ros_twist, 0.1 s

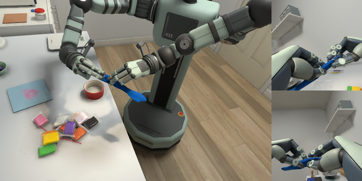R 587 -136 257, 5 98 -19, 74 9 67, 5, tips 10 27 106, 21 42 106, 6 46 106, -8 35 51. L 585 -98 250, 50 -62 -60, -78 -3 -62, 0, tips 13 -31 105, 21 -43 105, 5 -41 106, -8 -34 51. Camera 950 95 623, -68 -21 -70, -40 91 11

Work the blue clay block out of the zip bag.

right_twist: {linear: {x: 0.000, y: 0.000, z: 0.000}, angular: {x: 0.00, y: 0.00, z: 0.00}}
right_gripper: {position: 0.012}
right_thumb: {thumb_x: -0.010, thumb_y: -0.061, thumb_z: 0.009}
right_index: {index_x: 0.000, index_y: 0.051, index_z: -0.010}
right_middle: {middle_x: 0.001, middle_y: 0.051, middle_z: 0.000}
right_ring: {ring_x: 0.000, ring_y: 0.000, ring_z: 0.021}
left_twist: {linear: {x: 0.000, y: 0.000, z: 0.000}, angular: {x: 0.00, y: 0.00, z: 0.00}}
left_gripper: {position: 0.000}
left_thumb: {thumb_x: 0.000, thumb_y: 0.000, thumb_z: 0.000}
left_index: {index_x: 0.000, index_y: 0.000, index_z: 0.000}
left_middle: {middle_x: 0.000, middle_y: 0.000, middle_z: 0.000}
left_ring: {ring_x: 0.000, ring_y: 0.000, ring_z: -0.012}
